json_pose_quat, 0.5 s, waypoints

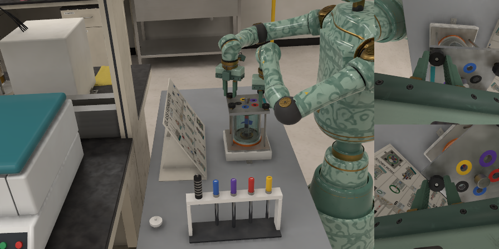R 481 -119 248, 0 0 -100, -88 47 0, 29. L 351 -4 247, 0 -1 -100, 98 -18 0, 29. Base. Camera 616 1402 982, 3 -87 -50, -100 0 -6
{"right": {"position": [0.481, -0.119, 0.248], "rotation": [0.001, -0.517, 0.856, -0.001], "gripper": 0.029}, "left": {"position": [0.351, -0.004, 0.247], "rotation": [0.005, 0.768, 0.640, -0.004], "gripper": 0.029}, "base": [0.000, 0.000, 0.000]}

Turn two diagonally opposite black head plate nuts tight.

{"right": {"position": [0.481, -0.117, 0.245], "rotation": [0.000, -0.518, 0.856, -0.001], "gripper": 0.042}, "left": {"position": [0.350, -0.001, 0.246], "rotation": [0.000, 0.766, 0.643, -0.001], "gripper": 0.042}, "base": [0.000, 0.000, 0.001]}
